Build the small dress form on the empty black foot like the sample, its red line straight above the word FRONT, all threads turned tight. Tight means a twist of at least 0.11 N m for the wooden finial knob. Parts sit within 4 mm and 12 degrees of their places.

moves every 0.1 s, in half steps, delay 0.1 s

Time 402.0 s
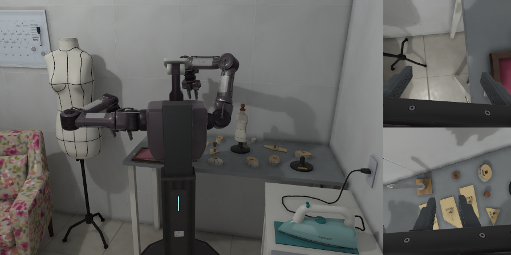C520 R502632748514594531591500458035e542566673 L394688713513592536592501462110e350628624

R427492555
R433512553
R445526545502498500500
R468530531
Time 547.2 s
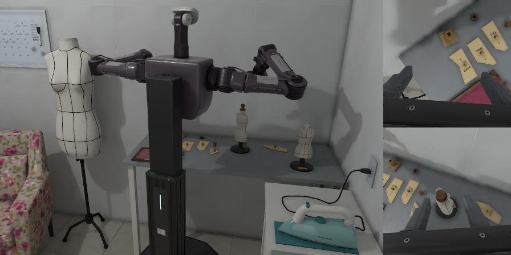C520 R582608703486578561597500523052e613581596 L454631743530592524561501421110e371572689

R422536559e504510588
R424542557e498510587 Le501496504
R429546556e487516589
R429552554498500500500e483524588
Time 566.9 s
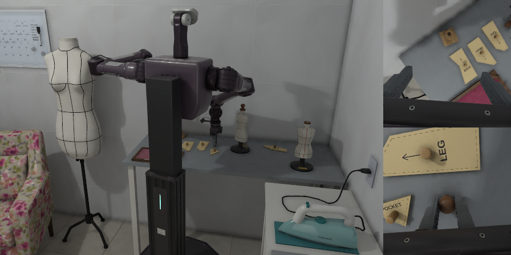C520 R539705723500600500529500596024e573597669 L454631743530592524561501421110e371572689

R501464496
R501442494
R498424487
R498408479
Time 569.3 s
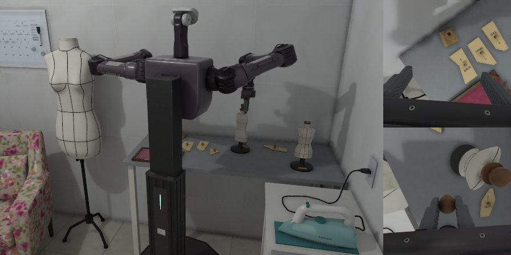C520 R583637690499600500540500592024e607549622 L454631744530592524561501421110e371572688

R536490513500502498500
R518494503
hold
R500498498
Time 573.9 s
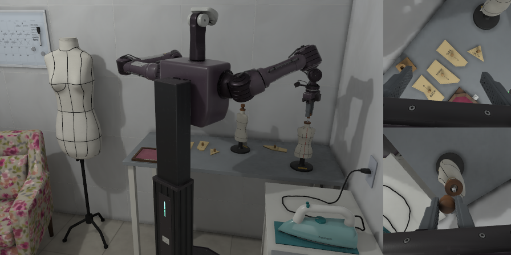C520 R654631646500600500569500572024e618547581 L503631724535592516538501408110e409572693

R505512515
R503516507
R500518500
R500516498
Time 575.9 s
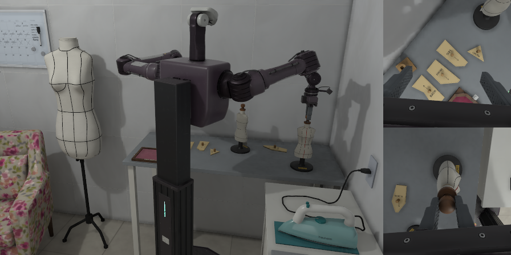C520 R655636648500600500466500406024e620553584 L503631724535592516538501408110e409572693

R500502498502602500500
R498502498500604500500e499502508
R500502498500604500500
R500502498502604500500e499500506
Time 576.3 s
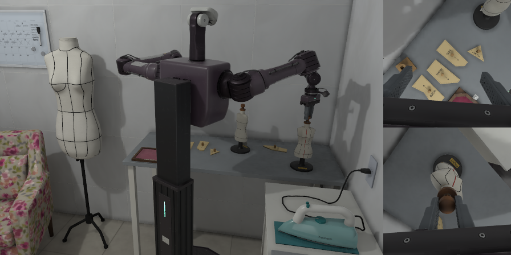C520 R655636648500600500409500458024e620553584 L503631724535592516538501408110e409572693

R499502496502604500500
R499502496500602500500e499500506
R500502498500604500500
R498502498500604500500e498500510
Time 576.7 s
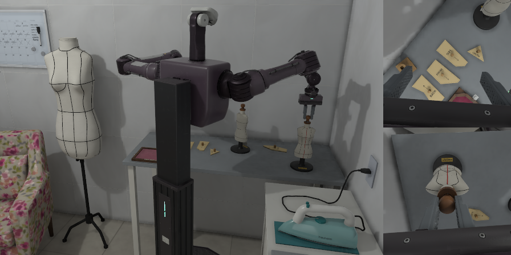C520 R655636648501600500406501535024e620553584 L503631724535592516538501408110e409572693

R499502496502604500500e499498508
R498502498502602500500e499502506
R498502498502598500500e500504508
R498502498502588502500
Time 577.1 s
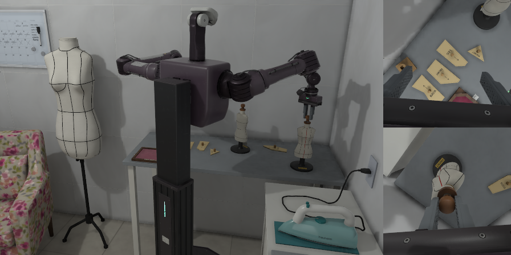C520 R655636648501600499458501591024e620553584 L503631724535592516538501408110e409572693

R500502498502562502500
R500502498502528500500
hold
hold
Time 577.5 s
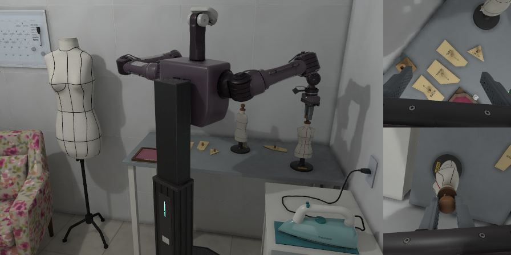C520 R655636648500600499486501599024e620554584 L503631724535592516538501408110e409572693

hold
R498502498502498500510
R498502498502498500509
hold
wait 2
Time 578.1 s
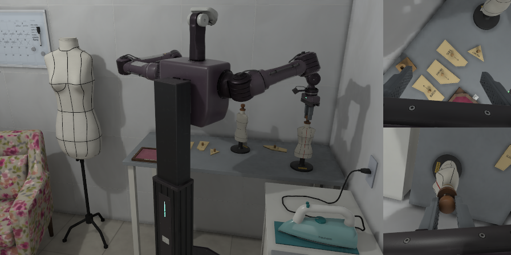C520 R655636648501600500485500599027e620554584 L503631724535592516538501408110e409572693

hold
R498498498500482500500
R498496498500450500500
R498496498500424500500e492484511
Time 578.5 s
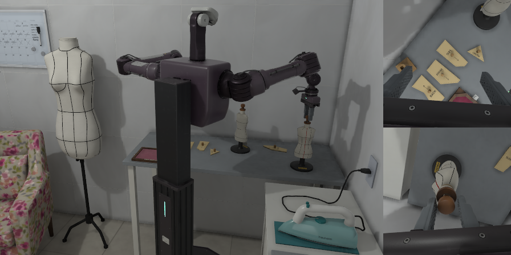C520 R655637648500600500474500597033e620554584 L503631724535592516538501408110e408572692

R499498496500408500500
R499500496500400500500
R498500498500398502500e491484517
R498500498500398502500
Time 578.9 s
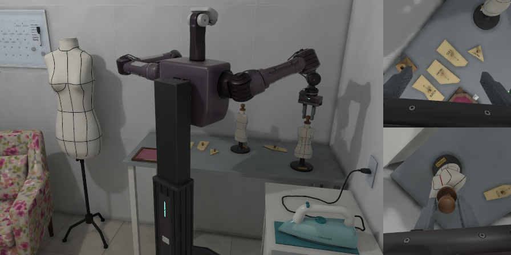C520 R655637648500600500417500556033e618550585 L503631724535592516538501408110e408572693

R500498498500398500500
R499498496500398500500
R498498498500398500500e496498509
R498500498500398500500
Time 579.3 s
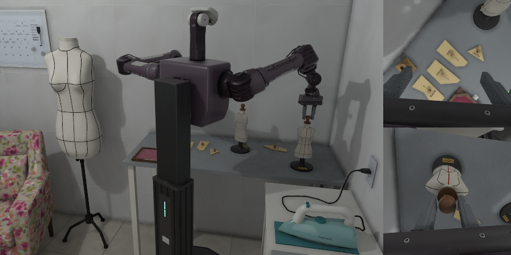C520 R655637648499600499402499481033e617547586 L503631724535592516538501408110e408572692

R499500496500398500500e500506508
R499498496500396500500
R501500496500396500500e499504506
R498498498500398500500e500506508
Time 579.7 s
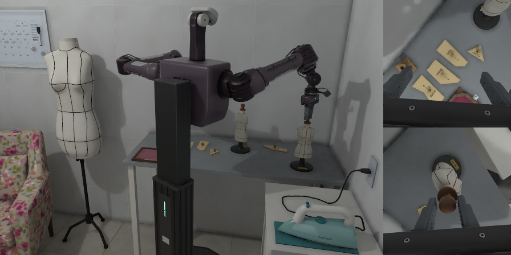C520 R655637648500600499445499417033e617547586 L503631724535592516538501408110e408572693

R499498496500398500500
R499500496500398500500e501504506
R498500498500398500500e503510507
R500498498500398500500e501506506
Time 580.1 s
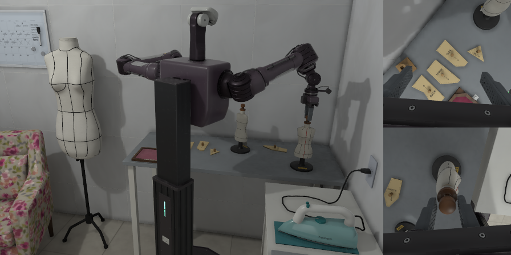C520 R655637648501600499520499402033e617547586 L503631724535592516538501408110e408572693

R500498498500398500500e501506506
R499498496500396500500
R499500496500396500500e501504506
R498498498500398500500e501506504
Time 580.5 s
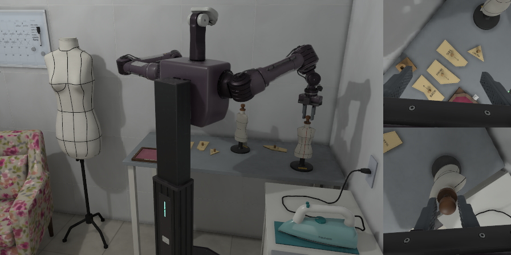C520 R655637648501600499584499446033e617547586 L503631724535592516538501408110e408572693

R498500498500398500500e500504508
R498498498500404500500
R498498498500414500500e500504508
R498498498500438500500
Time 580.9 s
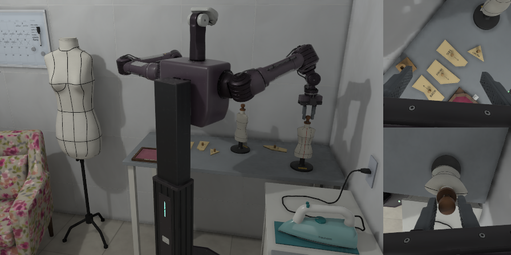C520 R655637648501600500599499517033e617547585 L503631724535592516538501408110e408572693

R499500496500472500500
hold
hold
R498498498500500500485
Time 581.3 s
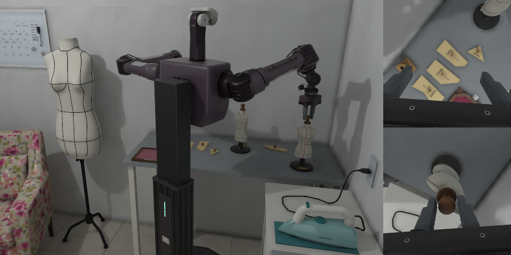C520 R655637648501600500593499537033e617547585 L503631724535592516538501408110e408572693

hold
hold
hold
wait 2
R499500496500518500493
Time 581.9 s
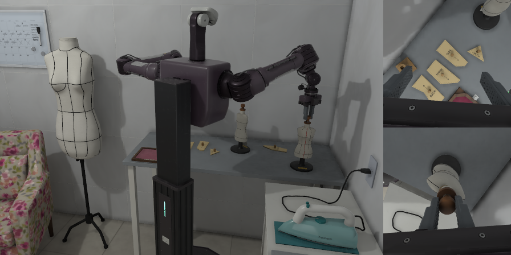C520 R655637648501600500593499537024e617547585 L503631724535592516538501408110e408572693

R499500496500550500504
R500500498500578500500
R500500498500594500500
R499500496502600500500
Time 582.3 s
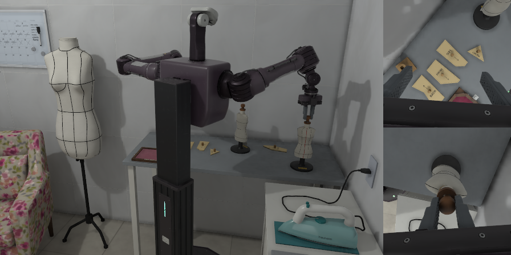C520 R655637648501600499600499493024e618550585 L503631724535592516538501408110e408572693

R499500496502604500500
R498500498500604500500e501512506
R498500498500604500500e498504510
R498500498500604498500e499502508
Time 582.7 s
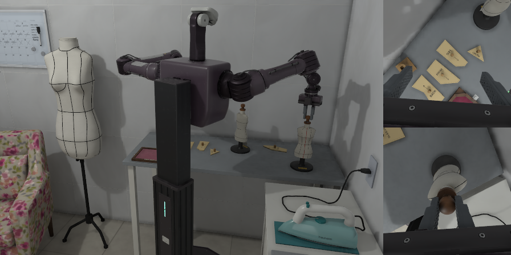C520 R655637648501600499565498424024e619553585 L503631724535592516538501408110e408572693

R498500498500604498500e498502510
R498500498502604500500e499502508
R498500498502602500500e499502506
R498500498502602498500e500502508
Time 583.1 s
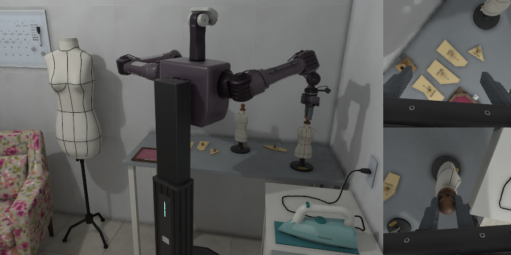C520 R655637648500600498501498400024e619553585 L503631724535592516538501408110e408572693

R498500498500604498500e499502506
R498500498502604498500e501504506
R498500498502604498500e501504504
R500500498502604498500e499500504
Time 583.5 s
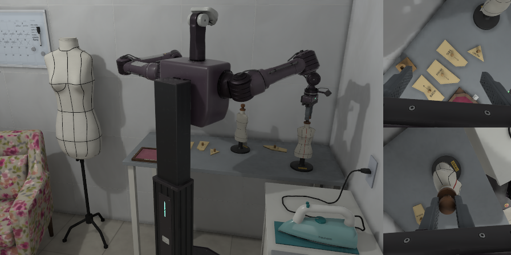C520 R655637648500600498423499436024e619553585 L503631724535592516538501408110e409572693

R500500498502604498500
R500500498500604498500e501508504
R500500498500604498500e499500506
R500500498500604498500e499502504
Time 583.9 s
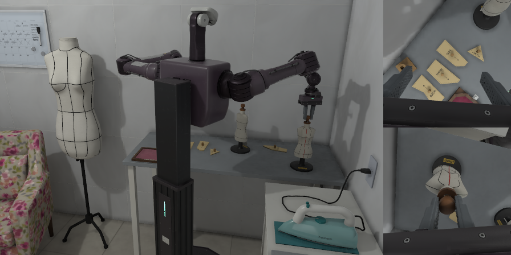C520 R655637648499600499401500511024e620553585 L503631724535592516538501408110e409572693

R500500498502604498500e499500504
R500500498502604498500
R498500498500604498500e499502506
R499500496500598500500
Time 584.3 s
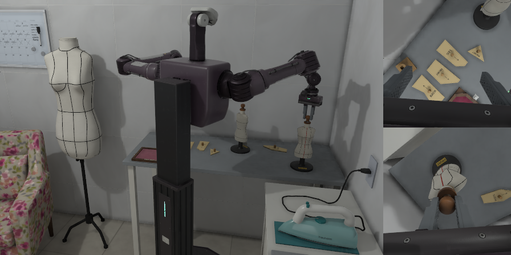C520 R655637648500600500439500579024e620553584 L503631724535592516538501408110e409572693

R501500496500586500500e501508504
R501500496500562500500
R498500498500528500500
hold
